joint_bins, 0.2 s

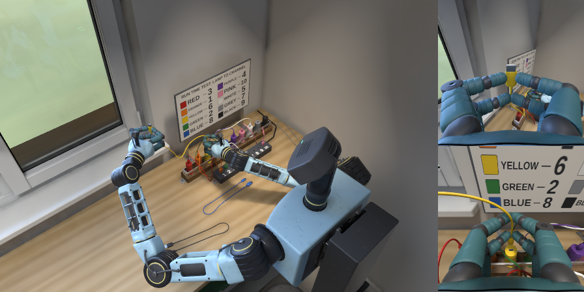R joints 31 10 -38 91 -30 -51 143, 682 -93 170, 98 -3 -20, -2 -100 2, 0, tips 19 -4 131, 19 6 131, -19 9 131, -19 -8 131. L joints 54 43 -20 88 108 -52 51, 630 184 434, 57 -82 0, -82 -57 0, 10, tips 19 13 109, 19 -13 108, -19 -6 110, -19 6 110. Torso joints 677. Base. Camera -262 612 1294, 55 -45 -70, -64 -76 -2

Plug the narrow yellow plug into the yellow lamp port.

128 128 128 128 129 127 126 1 128 128 128 128 128 128 128 128 128 128 128 128 128 128 128 128 128 128 128 0 128 128 128 128 128 128 128 128 128 128 128 128 128 128 128 128
